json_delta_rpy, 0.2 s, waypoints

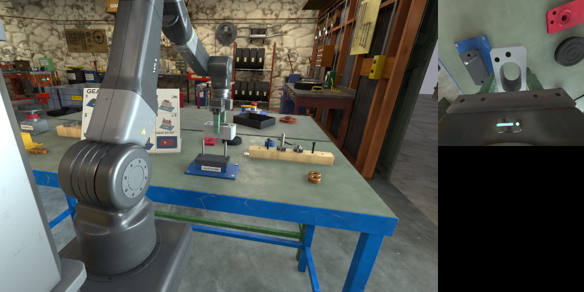R 550 -126 128, 0 0 -100, 99 -16 0, 58. Base. Camera -264 -262 367, 92 15 -36, 17 -98 2

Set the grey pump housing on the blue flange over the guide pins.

{"arm": {"position": {"x": -18.7, "y": 0.0, "z": 8.2}, "rotation": {"roll": 0.0, "pitch": 0.0, "yaw": 31.5}, "grip": 0.41}, "base": {"forward": 0.1, "left": 0.0, "turn_left": 0.0}}
